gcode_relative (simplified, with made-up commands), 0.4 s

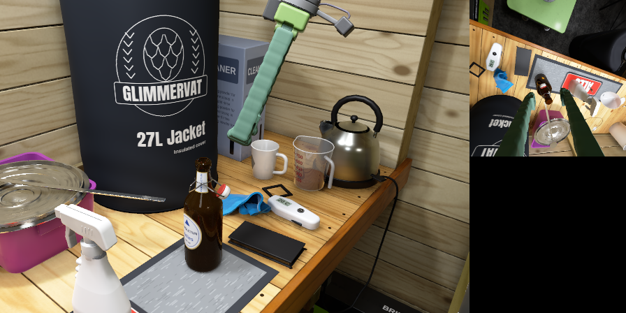R 611 41 311, 21 31 -93, -45 87 19, 71. Camera 212 603 584, 54 -72 -43, -79 -61 3

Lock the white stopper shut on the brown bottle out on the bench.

G91 G1 X14.5 Y11.7 Z-54.2 A-6.6 B-6.0 C7.2 S71.4
